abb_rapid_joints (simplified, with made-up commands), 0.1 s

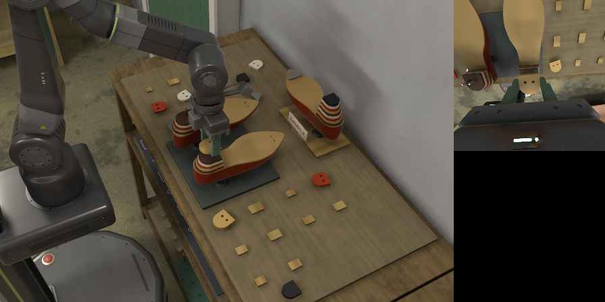R joints 18 20 96 0 64 -18, 421 -189 1042, 0 0 -100, 0 -100 0, 43. Torso joints 467. Base. Camera 106 -908 1919, 29 59 -76, 90 -44 0
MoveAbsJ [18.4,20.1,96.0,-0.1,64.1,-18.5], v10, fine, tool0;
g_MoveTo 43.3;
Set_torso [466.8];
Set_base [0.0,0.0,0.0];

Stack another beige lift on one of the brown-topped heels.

MoveAbsJ [18.4,20.4,96.0,-0.1,63.7,-18.5], v20, fine, tool0;
g_MoveTo 32.2;
Set_base [0.2,0.1,0.0];
